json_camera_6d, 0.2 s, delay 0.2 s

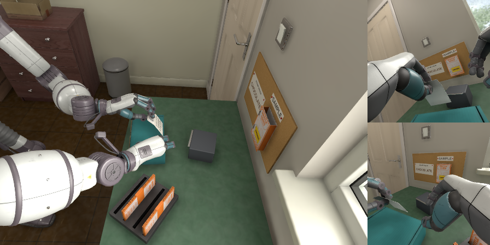R -101 88 828, 6 9 99, 94 -33 -3, 35, tips 21 30 153, 29 86 154, 6 86 155. L -144 -24 919, 72 46 52, -65 70 29, 0, tips 22 -56 151, 30 -72 153, 6 -78 153. Base. Camera 1570, 7 -70 -71
{"right": {"position": [-0.101, 0.088, 0.828], "rotation": [-0.325, -0.940, 0.106, 0.944, -0.329, -0.027], "gripper": 0.035, "thumb": [0.021, 0.030, 0.153], "index": [0.029, 0.086, 0.154], "middle": [0.006, 0.086, 0.155]}, "left": {"position": [-0.144, -0.024, 0.919], "rotation": [0.233, 0.547, -0.804, -0.651, 0.702, 0.290], "gripper": 0.000, "thumb": [0.022, -0.056, 0.151], "index": [0.030, -0.072, 0.153], "middle": [0.006, -0.078, 0.153]}, "base": [0.000, 0.000, 0.000]}

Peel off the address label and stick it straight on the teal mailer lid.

{"right": {"position": [-0.102, 0.088, 0.829], "rotation": [-0.325, -0.940, 0.106, 0.944, -0.329, -0.027], "gripper": 0.035, "thumb": [0.021, 0.030, 0.153], "index": [0.029, 0.086, 0.154], "middle": [0.006, 0.086, 0.154]}, "left": {"position": [-0.144, -0.023, 0.919], "rotation": [0.234, 0.550, -0.802, -0.653, 0.700, 0.290], "gripper": 0.000, "thumb": [0.022, -0.060, 0.150], "index": [0.030, -0.070, 0.153], "middle": [0.006, -0.077, 0.153]}, "base": [0.000, 0.000, 0.000]}
